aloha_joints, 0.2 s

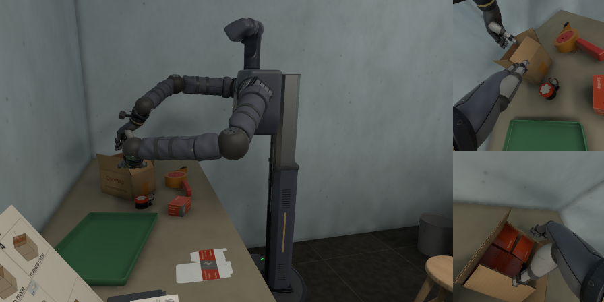R joints 95 0 -108 75 64 -87 113, 602 28 996, 0 0 -100, 82 -57 0, 96, tips 15 -12 123, 21 106 124, 4 106 125, -12 106 121, -28 105 102. L joints 39 62 -47 90 113 -59 -66, 511 280 929, 6 -21 -98, -31 93 -22, 28, tips 56 -104 74, 27 -144 97, 4 -150 106, -17 -145 97, -40 -124 84. Torso joints 751. Base. Camera 280 1345 1320, -9 -97 -25, -100 9 1
[0.679, 1.083, -0.826, 1.567, 1.979, -1.026, -1.161, 0.29, 0.056, -0.104, 0.074, 0.027, -0.144, 0.097, 0.004, -0.150, 0.106, -0.017, -0.145, 0.097, -0.040, -0.124, 0.084, 1.654, 0.000, -1.881, 1.304, 1.126, -1.524, 1.971, 1.00, 0.015, -0.012, 0.123, 0.021, 0.106, 0.124, 0.004, 0.106, 0.125, -0.012, 0.106, 0.121, -0.028, 0.105, 0.102, 0.751, 0.000, 0.000, 0.000]

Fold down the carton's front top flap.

[0.823, 0.908, -0.850, 1.285, 1.966, -1.205, -1.301, 0.29, 0.055, -0.104, 0.074, 0.027, -0.144, 0.097, 0.004, -0.153, 0.102, -0.017, -0.145, 0.097, -0.040, -0.124, 0.084, 1.649, 0.003, -1.883, 1.302, 1.123, -1.519, 1.970, 1.00, 0.015, -0.013, 0.123, 0.021, 0.105, 0.124, 0.004, 0.106, 0.126, -0.012, 0.107, 0.122, -0.028, 0.105, 0.102, 0.751, 0.000, 0.000, 0.000]
